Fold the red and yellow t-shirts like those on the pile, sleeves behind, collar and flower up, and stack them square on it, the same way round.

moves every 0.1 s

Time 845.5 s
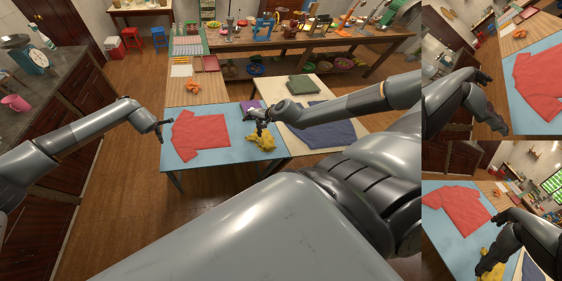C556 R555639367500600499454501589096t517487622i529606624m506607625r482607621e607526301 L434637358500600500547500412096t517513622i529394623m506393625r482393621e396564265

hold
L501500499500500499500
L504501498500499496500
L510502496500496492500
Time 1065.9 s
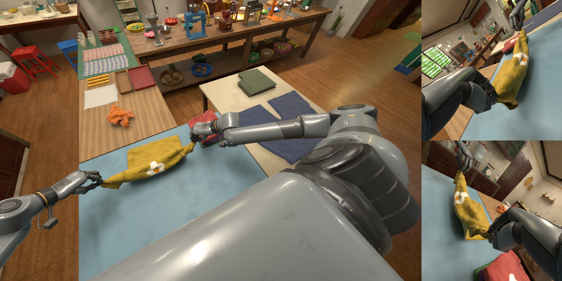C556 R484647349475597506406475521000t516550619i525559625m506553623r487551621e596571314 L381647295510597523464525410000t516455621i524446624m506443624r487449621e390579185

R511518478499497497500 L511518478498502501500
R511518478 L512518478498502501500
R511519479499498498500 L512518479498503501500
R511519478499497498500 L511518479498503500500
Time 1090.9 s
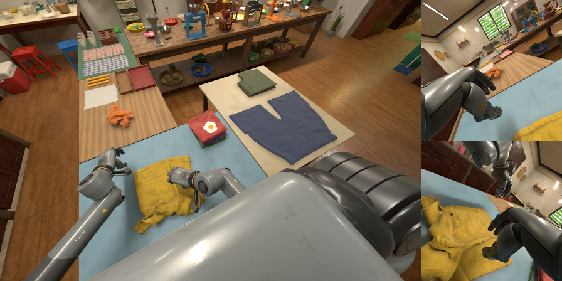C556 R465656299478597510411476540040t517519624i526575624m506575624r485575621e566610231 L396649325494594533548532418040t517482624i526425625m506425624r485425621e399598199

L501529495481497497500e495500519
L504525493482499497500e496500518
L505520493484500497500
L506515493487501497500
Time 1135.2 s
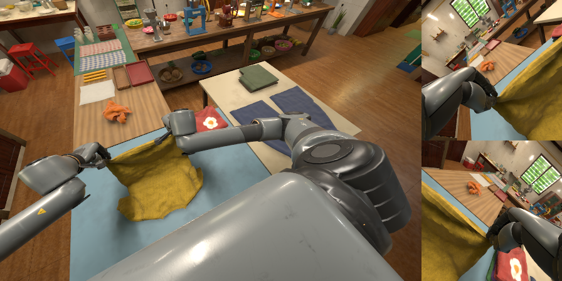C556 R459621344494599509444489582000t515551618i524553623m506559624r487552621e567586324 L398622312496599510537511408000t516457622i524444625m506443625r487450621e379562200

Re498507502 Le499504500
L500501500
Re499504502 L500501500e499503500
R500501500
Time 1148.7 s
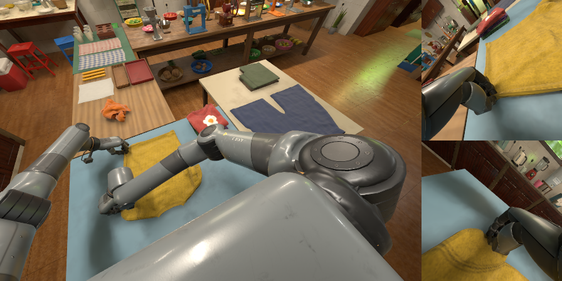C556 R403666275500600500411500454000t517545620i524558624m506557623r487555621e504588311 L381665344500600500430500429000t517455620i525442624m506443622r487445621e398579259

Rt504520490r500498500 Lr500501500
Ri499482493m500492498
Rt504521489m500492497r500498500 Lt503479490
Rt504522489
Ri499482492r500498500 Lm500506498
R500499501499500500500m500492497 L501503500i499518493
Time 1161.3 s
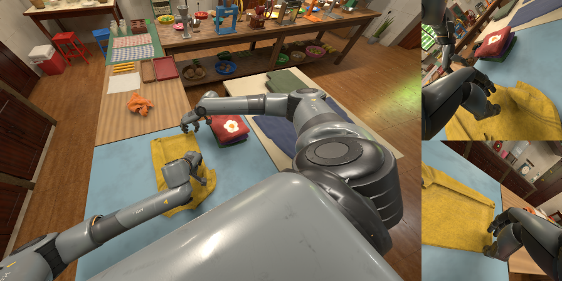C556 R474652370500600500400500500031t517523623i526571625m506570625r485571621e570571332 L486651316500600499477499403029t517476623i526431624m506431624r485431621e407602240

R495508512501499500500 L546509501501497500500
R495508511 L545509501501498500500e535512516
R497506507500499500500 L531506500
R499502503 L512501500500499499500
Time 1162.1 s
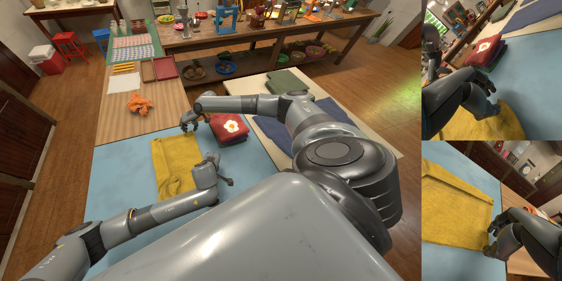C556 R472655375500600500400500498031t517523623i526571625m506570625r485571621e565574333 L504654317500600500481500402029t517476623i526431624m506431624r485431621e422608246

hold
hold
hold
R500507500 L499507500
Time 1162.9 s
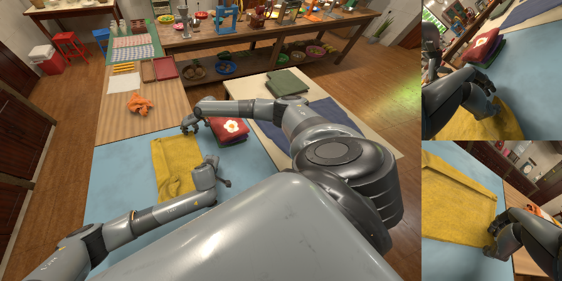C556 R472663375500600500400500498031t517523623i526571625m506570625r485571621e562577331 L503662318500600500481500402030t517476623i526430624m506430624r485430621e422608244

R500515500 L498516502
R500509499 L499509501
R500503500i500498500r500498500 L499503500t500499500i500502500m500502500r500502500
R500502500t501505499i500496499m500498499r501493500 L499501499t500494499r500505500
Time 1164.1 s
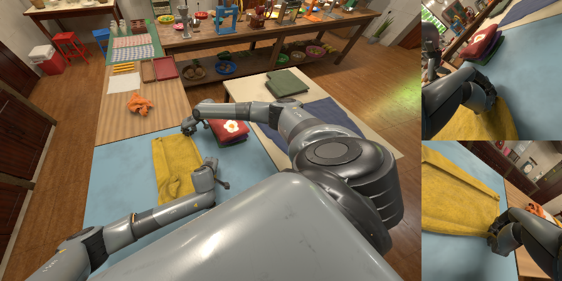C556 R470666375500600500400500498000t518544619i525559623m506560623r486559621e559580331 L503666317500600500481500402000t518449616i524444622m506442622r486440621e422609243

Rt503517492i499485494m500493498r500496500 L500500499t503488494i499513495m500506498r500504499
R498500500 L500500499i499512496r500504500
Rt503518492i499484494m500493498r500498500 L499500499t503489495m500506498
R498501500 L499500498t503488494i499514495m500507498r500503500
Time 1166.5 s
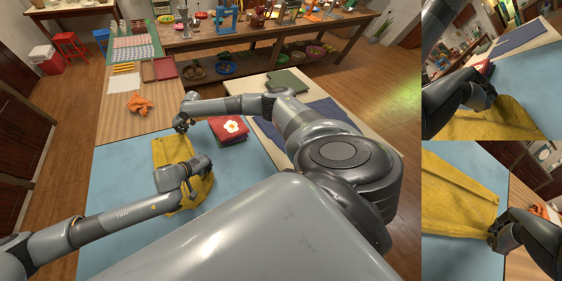C556 R463657373521598507402521499000t517544620i524558625m506557624r487552621e552573335 L494643309521598508439519423000t517450619i524445624m506445624r487450621e396592239

R486493495503500492500m500491496 L472485485506516494500
R485495495502500492500i498480492r500499500 L469489484506516494500
R484496495502500493500m500490496 L467493484506516494500
R488498496502500495500 L474496488504512496500
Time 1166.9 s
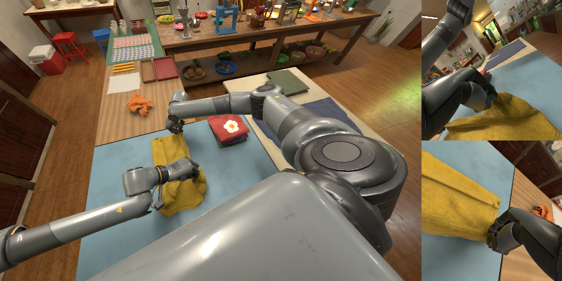C556 R457654371531594511405532500000t517544621i524558625m506557624r487552621e544572336 L481638302531594511425532441000t517450619i524445624m506445624r487450621e383573232

R495498498t504524488 L488499495502505498500
Ri498480491r500499500 L498501499
R501500500m500490495
R501500500
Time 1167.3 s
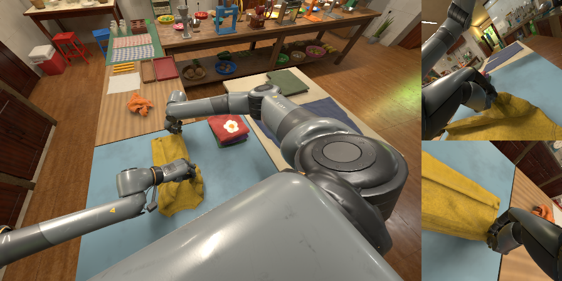C556 R456654370532594511405532500000t516544621i524558625m506557624r487551621e541571336 L479638302532594512424533443000t517450619i524445624m506445624r487450621e380568232

R499500500
R499500500
hold
hold
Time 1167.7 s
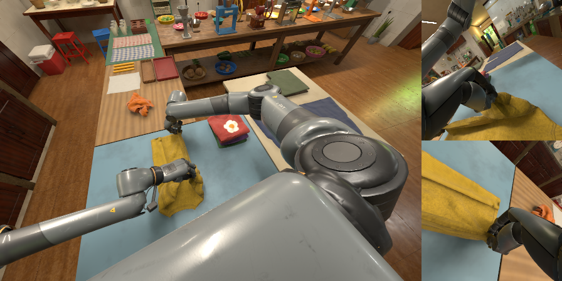C556 R456654371532594511405532500000t516544621i524558625m506557624r487551621e542571336 L479638302532594511424533443000t517450619i524445624m506445624r487450621e381568232

hold
hold
hold
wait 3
R494501497501500497500 L486500493503507498500
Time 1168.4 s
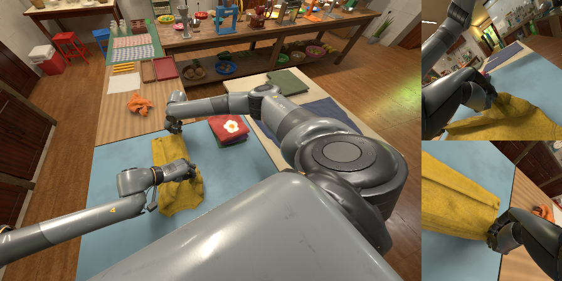C556 R456654371533594511406533500000t516544621i524558625m506557624r487551621e542571336 L479638301533594511424534445000t517450619i524445624m506445624r487450621e380568232

R488502495502500494500 L472500486507514496500
R484502495503500492500 L467503485509515495500
R485503495503500492500 L469508486508513494500
R486504495503500493500 L472512488506509494500
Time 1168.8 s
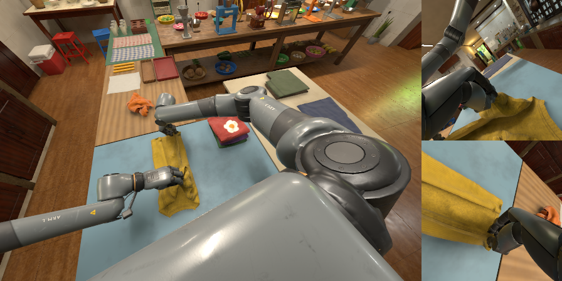C556 R450655368543589515410544502000t516544621i524558625m506557624r487551621e532572335 L466640295543589516418546466000t517450619i524445624m506446624r487450621e378552234

R488505496502500493500 L475515490503504494500
R489505496502500493500 L478518492502501493500
R490507496503500493500 L480521493502500493500
R491508497503500493500 L484523494502500493500
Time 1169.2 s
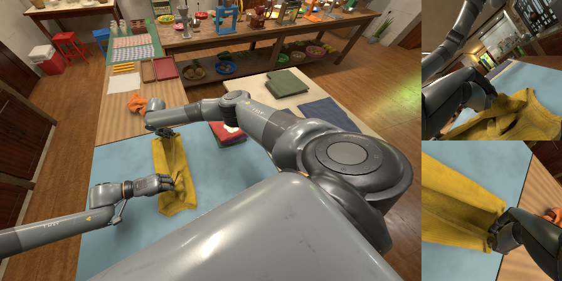C556 R446658367553583518415553504000t516544621i524557625m506557624r487551621e520573331 L457648292552583518423555469000t517450619i524445624m506446624r487450621e377555233

R493508498503500493500 L488524495502500493500
R496509498502500493500 L491526497502500493500
R498508499502500494500 L495525498502500494500
R498505499502500496500 L498515499502500496500
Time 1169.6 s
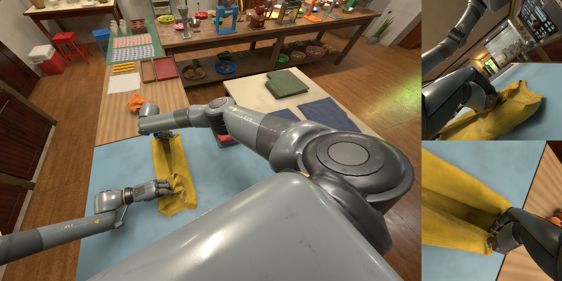C556 R444661366561577520421561505000t516544621i524557625m506557624r487551621e510574325 L453658290561577521429564472000t517450619i524445624m506446624r487450621e380565234

L499505500
hold
hold
R505496502499500503500 L508490503498500504500
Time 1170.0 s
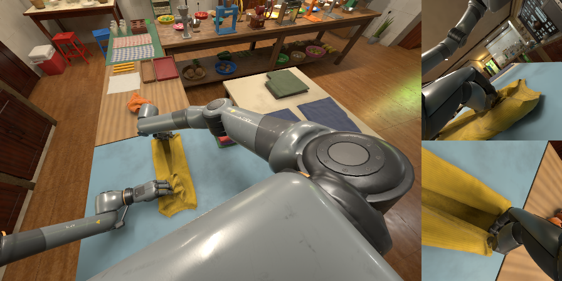C556 R444661366561577521421561506000t516544621i524557625m506557624r487551621e508574324 L453658291560577521428564472000t517450619i524445624m506446624r487450621e380566234

R508493503498500506500 L515480505498500507500
R510491504497500508500 L519476506498500507500
R511491503497500508500e527494517 L520476506497500507500
R510491503498500507500 L518476506498500507500
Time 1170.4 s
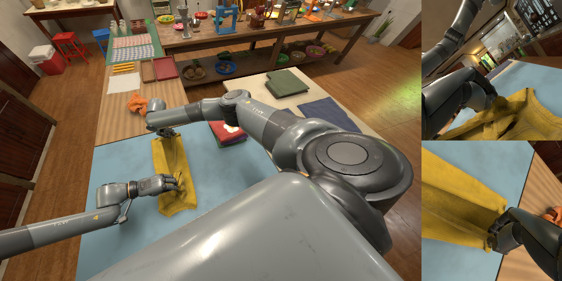C556 R448657368552584518415552503000t516544621i524557625m506557624r487551621e520572331 L461648293551584518422554469000t517450619i524445624m506446624r487450621e378559234

R509491503498500507500 L517477506498500507500
R510493503497500507500 L519478507497500508500
R512494504497500507500 L524479507497500509500
R513495504497500507500 L525480507497500510500
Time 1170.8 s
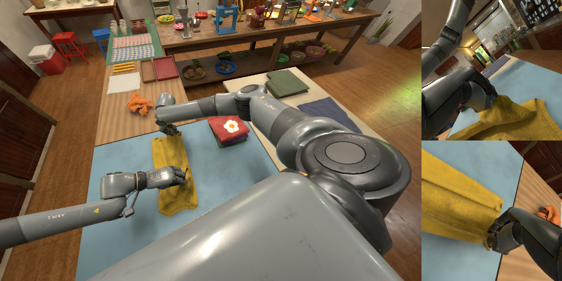C556 R452655369542590515409542502000t516544621i524557625m506557624r487551621e532571335 L470639296540591514416542467000t517450619i524445624m506446624r487450621e378553236

R514495505497500507500 L525481508497500510500
R513496505497500507500 L524481507496500510500
R512496504498500507500 L523481507496500509500
R509497503498500506500 L518486505498501507500
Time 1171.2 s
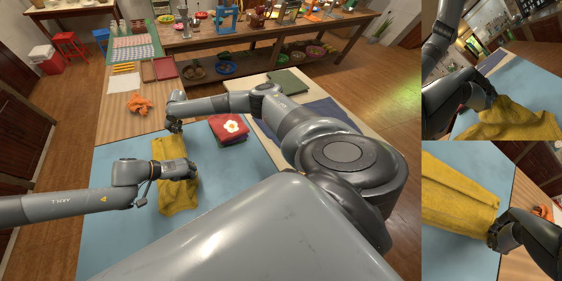C556 R457653371532594511405532500000t516544621i524558625m506557624r487551621e542571336 L480631299526596509410528465000t517450619i524445624m506446624r487450621e381546246

R507499502498500504500 L513491503499501505500
R505499501499500504500 L510492502499500504500
R504499501499500504500 L509493502499500504500
L506496501499500503500
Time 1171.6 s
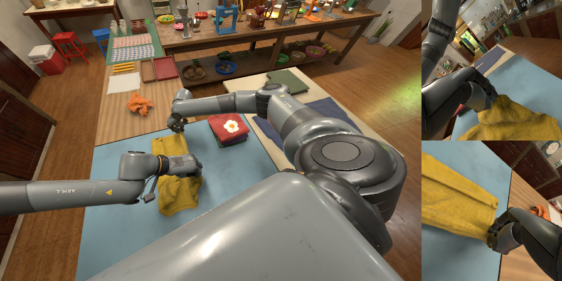C556 R459653371527596509404527499000t516544621i524558625m506557624r487551621e548571336 L485628300520598507409521465000t517450619i524445624m506446624r487450621e384542253

hold
L500500500
hold
R500500500
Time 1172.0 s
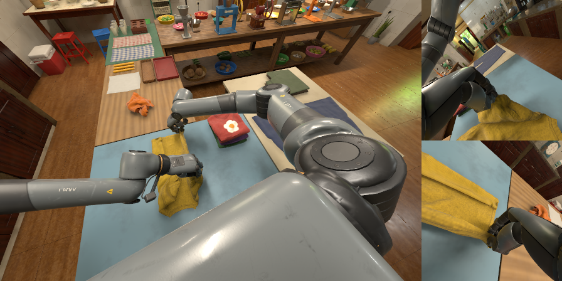C556 R459653371527596509404527499000t516544621i524558625m506557624r487551621e548571336 L485628300520598507409521465000t517450619i524445624m506446624r487450621e385542254

hold
hold
hold
R500503500 L499508499501500498500
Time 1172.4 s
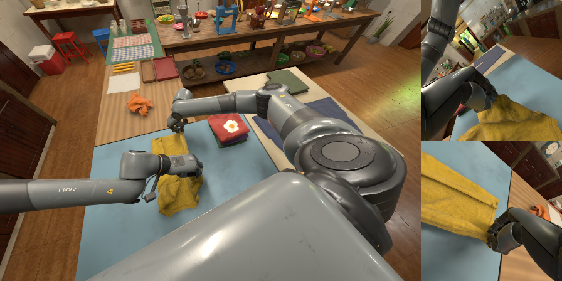C556 R459653371527596509404527499000t516544621i524558625m506557624r487551621e548571336 L485628300520598507409521465000t517450619i524445624m506446624r487450621e385542254

R500506500500500499500 L497515499501500496500
R500507499501500498500 L497518499501500496500
R499506500501500497500 L496517498502500495500
R496505498501500495500 L490514496503500493500
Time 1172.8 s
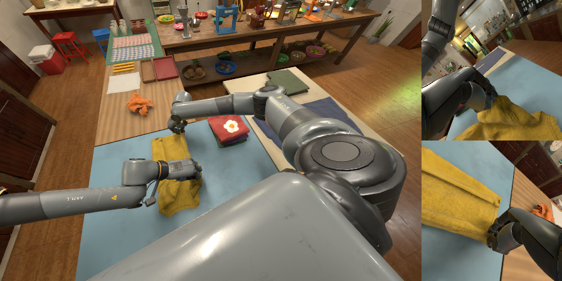C556 R459656371530595510405530500000t516544621i524557625m506557624r487551621e546572336 L483636300527596509411529466000t517450619i524445624m506446624r487450621e383551250

R492503497502500494500 L483512495503500492500
R490502497503500493500 L480511493503500492500
R491503497503500492500 L478511492503500492500
R491504496503500492500 L476513491503500491500
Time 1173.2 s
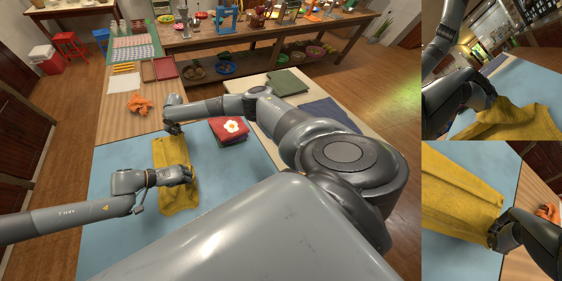C556 R456657370541590514409541501000t516544621i524557625m506557624r487551621e538572335 L474641297539591514415541467000t517450619i524445624m506446624r487450621e380556240

R490504496503500492500 L473516491503500490500
R490504496503500491500 L472517490503500490500
R490504497503500491500 L472517490503500491500
R491505497503500493500 L477517492502500493500
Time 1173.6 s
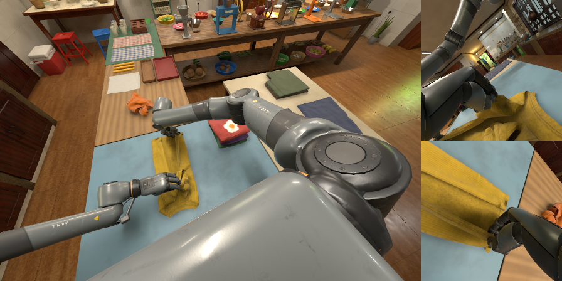C556 R452659369552584518415552503000t516544621i524557625m506557624r487551621e526573333 L462648293551584518422555470000t517450619i524445624m506446624r487450621e378559232

R493503498502500495500 L483517494501500494500
R495504498502500495500 L486517495501500495500
R495504498502500495500 L485517495501500495500
R494504498502500495500 L485517495502500495500
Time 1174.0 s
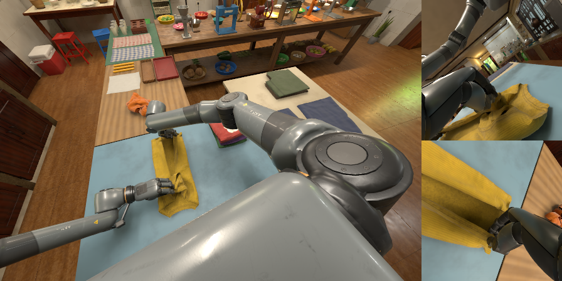C556 R449660368558579520419559505000t516544621i524557625m506557624r487551621e518574329 L455655290558579520427562471000t517450619i524445624m506446624r487450621e379564231

R494504498502500496500 L486516495502500496500e503509501
R496502498501500498500 L491509497e502505503
Le501502502
hold
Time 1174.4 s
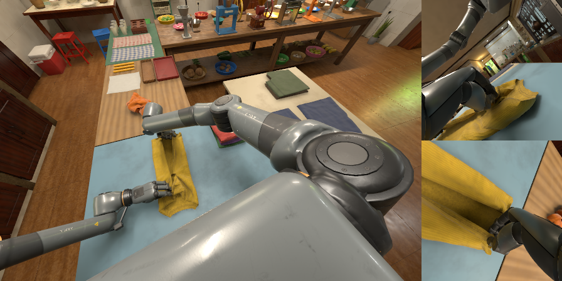C556 R448661368561577521421561506000t516544621i524557625m506557624r487551621e514574327 L453658289561577521428564472000t517450619i524445624m506446624r487450621e380567232

L501500500
hold
hold
hold
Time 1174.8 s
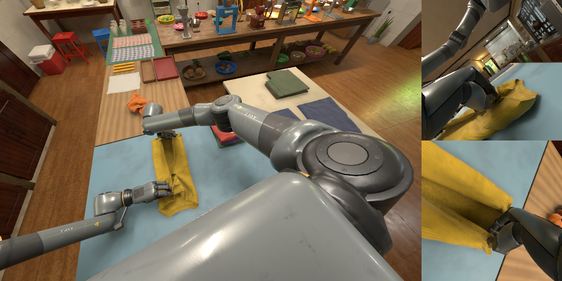C556 R448661368561577521421561506000t516544621i524557625m506557624r487551621e514574327 L453659289560577521428564472000t517450619i524445624m506446624r487450621e380567232

R500500500 L499500500
R499500500t504520491i499483493m500491497r500501500 L499500500500500499500t503486493i499515494m500507497r500499500
Rt502506498i499493497m500498499r499506500 L499500500t501500500i500505497m500500499r499494500
R498500499t501494502i500500499m500501500r499508500 L499500499t500512504i500498500m500497501r499493500
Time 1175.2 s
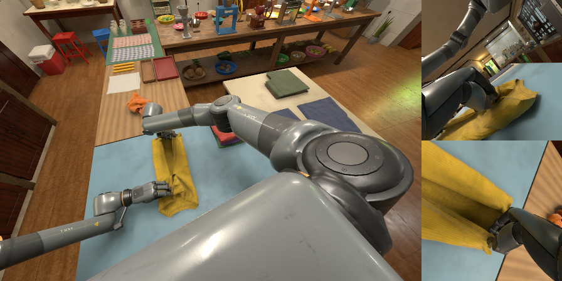C556 R448661367561577521421561506000t516543621i524558625m506557625r487554621e514574327 L452659289561576521429564472000t517451619i524444624m506446624r487447621e380567232

Rt500485503i501508500m500508500r499513500 L499500499t500520505i501491500m500490501r499488500
R498499499t501489503i500503500m500503500r500505500 L498499499t500516504i500497500m500495501r500495500
R494495498t500488501i501507500m500507500r499507500 L494495498t500513502i501493500m500492500r499493500
R490492496t500497500i500501500m500501500r500501500 L489491496t500503500i500498500m500498500r500498500
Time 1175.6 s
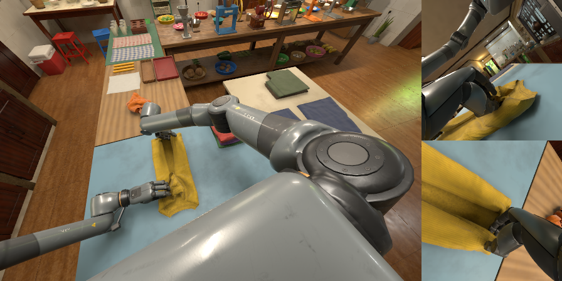C556 R446660367561577521421561506017t517530624i525563624m506563625r486563621e512574326 L450657288561576521429564472015t517469624i525438624m506437624r486438621e379566231

R489491494t500496500i500504500m500504500r500504500 L487490495t500504500i500495500m500495500r500495500
R490490494t500499500i500502500m500501500 L487489495500500501500t500502500i500498500m500498500r500498500
R494483494498500505500t500497500i500504500m500504500r500504500e512491511 L489484496498500506500t500505500i500495500m500496500r500495500
R499477493496500511500t500498500i500502500m500502500r500502500e531487522 L490478495496500511500t500503500i500498500m500498500r500498500
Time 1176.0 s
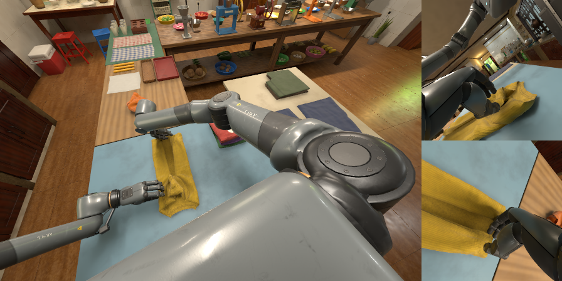C556 R442654364557580520418557505023t517527624i525567625m506567625r486567621e513572328 L445651286556580519425559471023t517473624i525434624m506433625r486433621e378559227

R504474493495500513500t500496500i500504500m500504500r500504500 L491475494495500513500t500505500i500496500m500496500r500496500
R505474493496500512500 L493476495496500512500t500503500i500497500r500497500
R503484496497500507500 L495486497498500507500
R500495498 L497496499
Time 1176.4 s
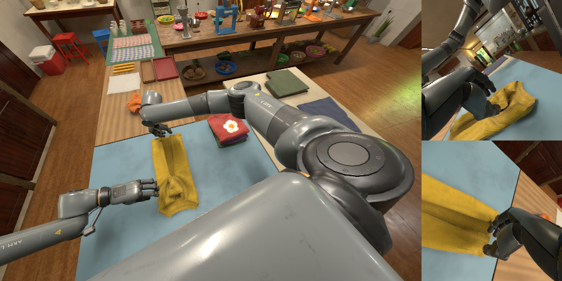C556 R442646362544588515411545502029t517524624i526570625m506570625r485570621e525568335 L441643284544589516418546468030t517476623i526430624m506430625r485430621e375546222

hold
R499501501500500500500
hold
hold
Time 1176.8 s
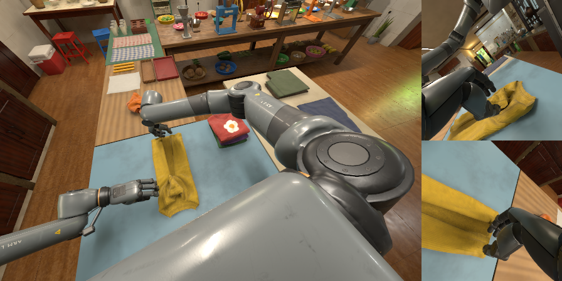C556 R443646361545588515411545502029t517524624i526570625m506570625r485570621e526568335 L441644284544588516418547468030t517476623i526430624m506430625r485430621e375546222

hold
R500497500 L500498500
R499491500e500490500 L500491500e500489502
R500483500e499482500 L500482500e500480503
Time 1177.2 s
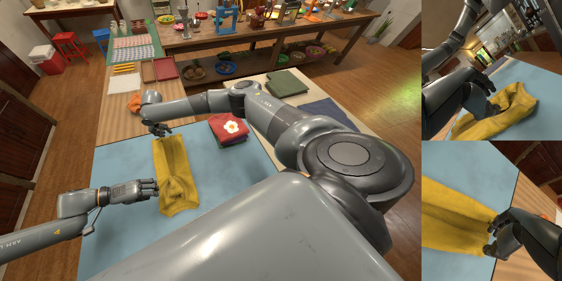C556 R443646361545588515411545502029t517524624i526570625m506570625r485570621e527567335 L441643284544588516418547468030t517476623i526430624m506430625r485430621e376545222

R501478499e500478500 L501478500e500478501
R501478499e500479500 L501479499e500479500
R500482500e500481500 L500482499e500482501
R499490500e499489500 L500490500e500489501
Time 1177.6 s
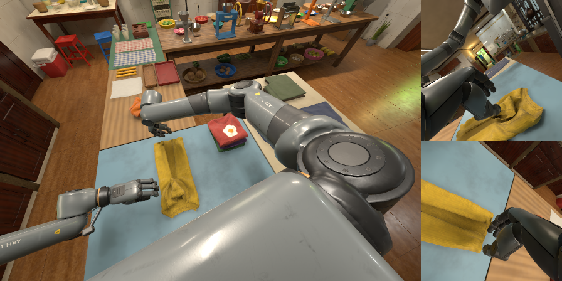C556 R443646362545588515411545502029t517524624i526570625m506570625r485570621e526568335 L441643284544588516418547468030t517476623i526430624m506430625r485430621e375546222

Le500498500
hold
hold
hold
R513501485499505504500 L502502497498494503500t500501500m500499500
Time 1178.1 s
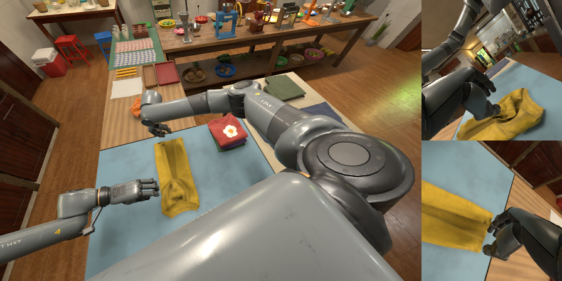C556 R442646361545588515411545502029t517524624i526570625m506570625r485570621e526567335 L441643284544588516418547468030t517476623i526430624m506430625r485430621e375545222

R524503470499511507500 L503506494496488506500i500499500r500499500
R530503464498513508500 L504507493495486507500
R530503464497513509500 L505506493495486507500t500501500i500499500m500499500r500499500
R529504465498512509500 L504506494495486507500
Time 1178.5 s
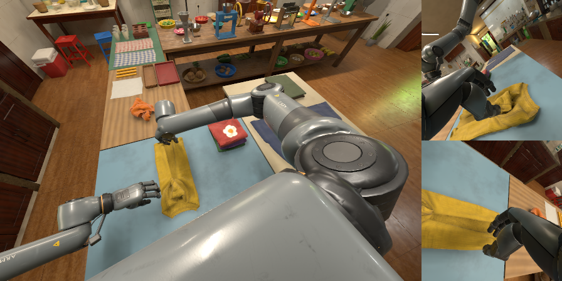C556 R453647347535593506407534517029t517524624i526570625m506570625r485570621e546571336 L442646282533593516422536449032t516477623i526429624m506429625r485429621e375546214

R527505465498512508500 L502507494495486507500t500502500i500499500m500499500r500499500
R524504468497511507500 L502507494496487506500
R521503473498510506500 L503505494497489505500
R521503474498509506500e528505489 L503505495496490505500i500499500m500499500r500499500
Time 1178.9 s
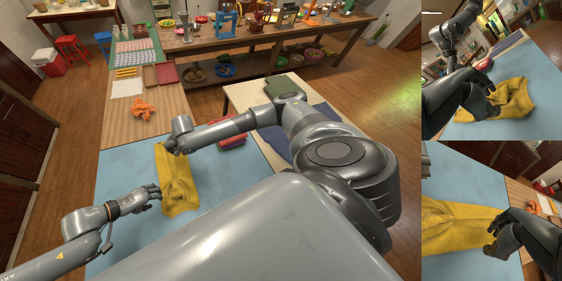C556 R464649333524597498408524532029t517524624i526570625m506570625r485570621e563576332 L443650279521597515431525432034t516479623i526428624m506428625r485428621e378553200

R523504470498510506500 L502506495496489506500
R524505467498511506500t500499500i500501500m500501500r500501500 L502507495496487507500i500499500m500499500
R520508464500511506500 L502507494496485507500e518528471
R514511462502511504500t500498500m500501500r500501500 L503507495496485506500t500501500m500499500r500499500e518526477
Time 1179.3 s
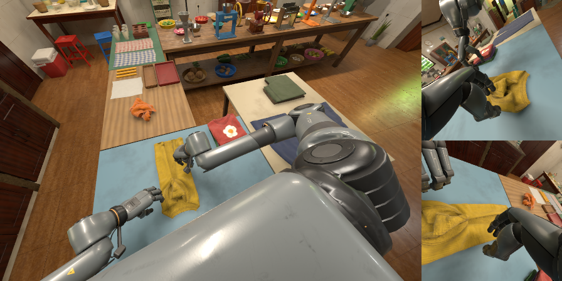C556 R473651318514599493413515546031t517523624i526571625m506570625r485571621e576581324 L443653276509599510443514419035t516479623i526427624m506427625r485427621e384566186

R511512461502510503500t500499500r500501500 L504508496496484504500
R510511461503510503500t500499500i500501500m500501500r500501500 L505509496496483502500i500499500
R511511461503510504500t500499500 L506509495497483501500
R511511461503510504500i500501500m500502500r500501500e506523474 L507509495497483501500
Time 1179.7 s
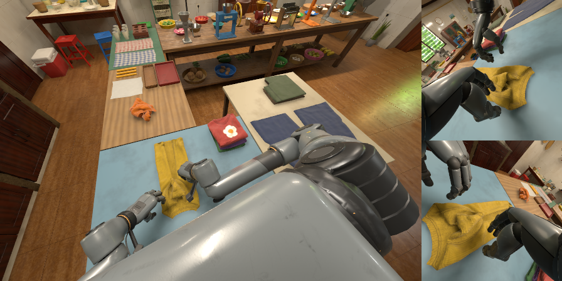C556 R478656301507600495421509560033t517522624i526571625m506571625r485572621e581592312 L446657274503600506465507407037t516479623i526427624m506427625r485426621e395578176

R511512461503510503500t500499500i500501500e504521474 L507509495497483502500
R511512461503510503500t500498500i500501500r500501500e504521471 L506509495497484502500
R511511461503510504500i500501500r500501500e504519469 L506509495497483501500
R509510465502509503500t500499500 L506508496497484501500
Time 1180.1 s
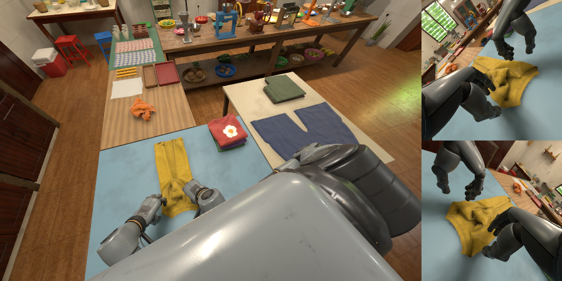C556 R483661283501600499431501572035t517521624i526573625m506573625r485573621e583601300 L448661272501600501491501400037t516480623i526426624m506426625r485426621e408588169

R505506480501506502500 L504504497
R502502494 L501501499500498500500
hold
hold
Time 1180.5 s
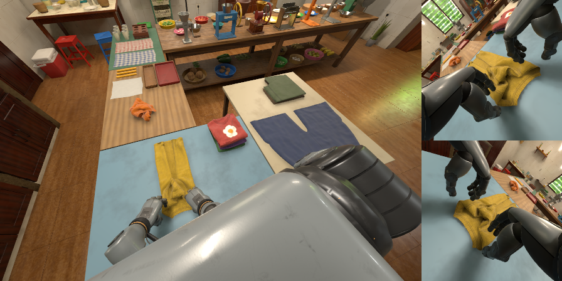C556 R484663278499600500435499576036t517521624i526573625m506573625r485573621e583604295 L449662271500600500498500400037t516480623i526426624m506426625r485426621e413591168

hold
R500501500 L501501500
R500509501 L501509501
R499518502 L500518502
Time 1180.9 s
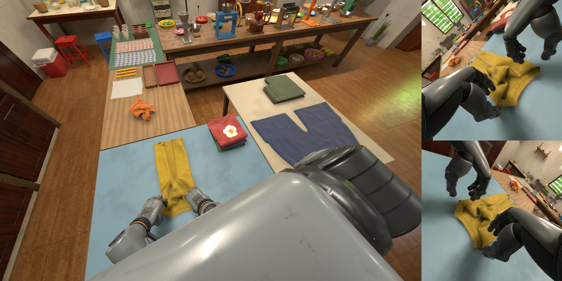C556 R484664278500600500435500576036t517521624i526573625m506573625r485573621e583604295 L449664271500600500498500400037t516480623i526426624m506426625r485426621e413592168

R498523502 L500522502
R498523502e495503501 L500522502
R499522502 L500522502
R499520502 L501520502
